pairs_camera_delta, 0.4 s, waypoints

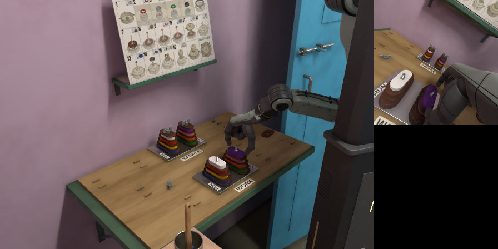R 190 82 1278, -7 91 42, -65 -36 67, 44, tips 20 13 145, 19 100 148, 8 52 89, -13 49 79. Base. Camera 777, -2 -89 -46

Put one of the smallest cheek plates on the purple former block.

position x=+26 y=-74 z=+62 rotation rx=-0.1 ry=+21.9 rz=+12.1 grip=-16 thumb thumb_x=+2 thumb_y=+13 thumb_z=-17 index index_x=+2 index_y=-9 index_z=-15 middle middle_x=+0 middle_y=+0 middle_z=+1 ring ring_x=+0 ring_y=+0 ring_z=+1 | base forward=+0 left=+0 turn_left=+0.0
